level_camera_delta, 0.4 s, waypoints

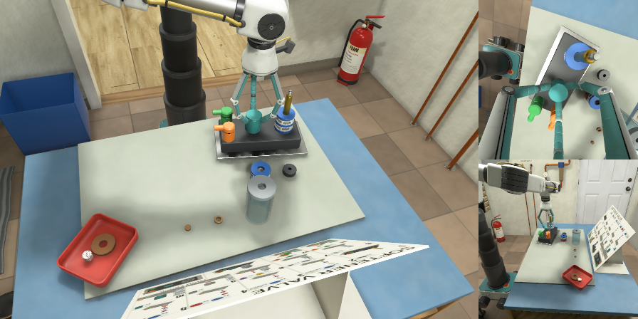R 63 579 641, 0 100 0, 6 0 -100, 35, tips 0 -24 199, 22 11 199, -20 13 199. Base. Camera 1484, 3 76 65, 100 -5 0

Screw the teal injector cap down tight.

R501500500500615500485t500509498i486494496m512492496 B500500500
